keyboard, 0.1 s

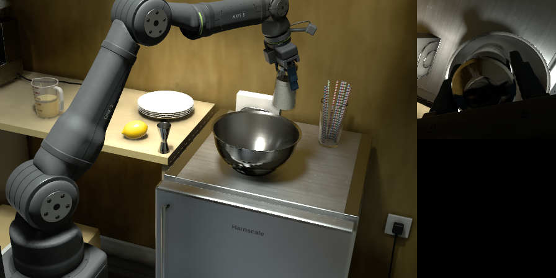R 243 534 1425, 31 94 12, 35 1 -94, 60. Camera 1652, 2 45 89, 100 -4 0

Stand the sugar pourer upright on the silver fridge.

> d23 f3 s8 e1 x13
